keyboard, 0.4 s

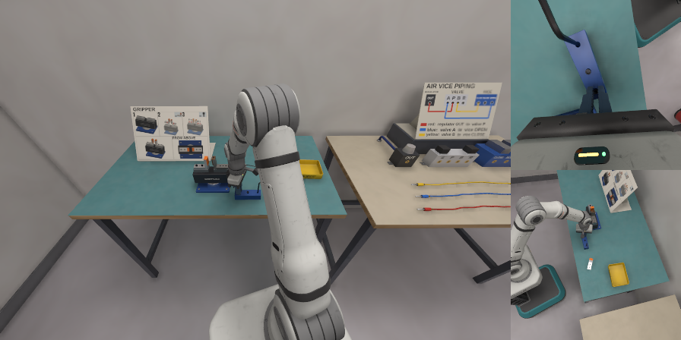R -74 625 567, 0 100 0, -25 1 -97, 9. Base. Head -17 41. Camera 669, 0 66 75, 100 0 0

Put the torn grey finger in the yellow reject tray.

> f1 z11
